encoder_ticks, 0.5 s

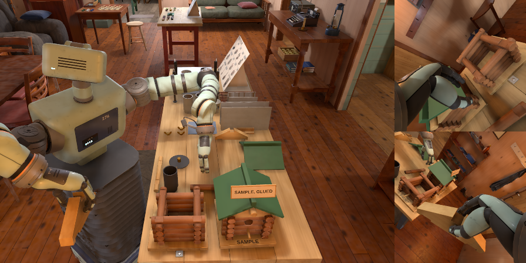R joints 94 83 -35 90 144 -109 29, 528 -292 380, 0 1 -100, 71 70 0, 20, tips 12 22 105, 18 54 105, 3 54 105. L joints 92 73 -64 113 106 -67 29, 539 143 185, 6 6 -100, -62 79 1, 33, tips 12 -16 104, 18 -62 106, 3 -62 105. Torso joints 151. Base. Camera 960 -430 836, -51 64 -58, 79 62 0
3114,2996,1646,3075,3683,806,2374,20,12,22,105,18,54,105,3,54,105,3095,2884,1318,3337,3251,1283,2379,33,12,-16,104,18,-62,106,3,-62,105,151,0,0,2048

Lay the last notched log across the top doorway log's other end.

3115,2995,1645,3074,3682,805,2375,5,14,34,102,18,47,103,3,49,103,2877,2950,1326,3331,3202,1465,2180,34,12,-16,104,18,-62,106,3,-62,105,151,0,0,2048
